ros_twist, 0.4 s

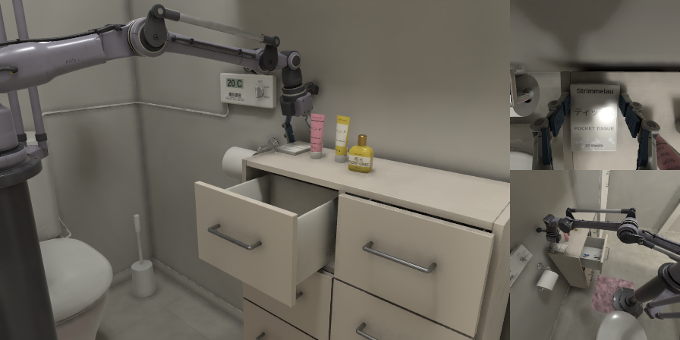R 605 444 211, 20 17 -96, 69 -72 2, 74. Camera 431 -643 475, 3 95 -30, 100 -4 -1

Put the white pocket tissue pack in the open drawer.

twist: {linear: {x: -0.070, y: -0.007, z: 0.129}, angular: {x: 0.00, y: 0.04, z: -0.15}}
gripper: {position: 0.069}
